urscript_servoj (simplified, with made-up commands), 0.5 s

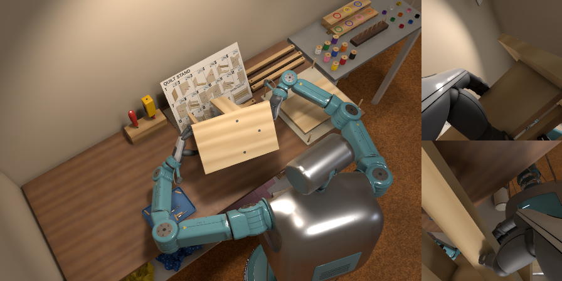R joints 97 13 -71 60 -33 90 -36, 499 76 1084, -29 94 18, -64 -5 -77, 11, tips 16 33 123, 21 59 125, 6 60 125. L joints 44 85 -47 100 37 61 98, 477 311 1087, 8 -100 0, -63 -5 -77, 84, tips 14 2 124, 20 -97 126, 3 -97 126. Torso joints 207. Base. Camera -288 485 2397, 49 -13 -86, -29 -96 -2
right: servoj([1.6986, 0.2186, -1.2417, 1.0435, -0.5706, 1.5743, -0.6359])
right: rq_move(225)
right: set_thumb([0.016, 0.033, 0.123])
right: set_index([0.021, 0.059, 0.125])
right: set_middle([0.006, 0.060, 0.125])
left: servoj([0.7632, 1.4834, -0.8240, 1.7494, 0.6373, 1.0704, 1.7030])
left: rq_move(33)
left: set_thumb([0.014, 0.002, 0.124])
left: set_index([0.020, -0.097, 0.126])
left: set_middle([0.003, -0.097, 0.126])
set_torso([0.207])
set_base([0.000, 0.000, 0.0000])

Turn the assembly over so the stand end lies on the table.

right: servoj([1.7371, 0.2288, -1.2432, 1.0347, -0.7607, 1.5437, -0.9253])
right: rq_move(254)
right: set_thumb([0.020, 0.071, 0.103])
right: set_index([0.019, 0.031, 0.111])
right: set_middle([0.005, 0.044, 0.117])
left: servoj([0.8083, 1.2677, -0.7810, 1.5649, 0.4764, 1.2358, 1.4790])
left: rq_move(72)
left: set_thumb([0.019, -0.048, 0.117])
left: set_index([0.020, -0.067, 0.128])
left: set_middle([0.004, -0.081, 0.125])
set_base([0.000, 0.000, -0.0001])
